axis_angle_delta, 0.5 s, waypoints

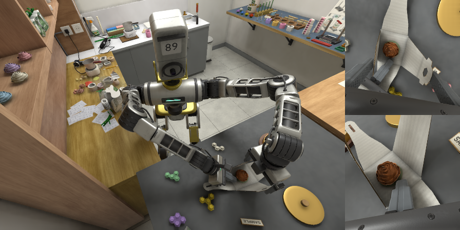R 457 236 17, 17 73 -66, 97 -23 0, 0. L 482 293 133, -4 -1 -100, 96 29 -4, 110. Base. Camera 690 32 721, -66 -5 -75, 2 100 -9

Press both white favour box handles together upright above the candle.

right position: -0.1 0.0 -0.5; rotation: -0.84 0.30 0.46 0.8
left position: -4.0 -1.2 -1.0; rotation: 0.21 -0.98 -0.01 2.1; gripper: 9.0
base: 0.0 0.0 0.0
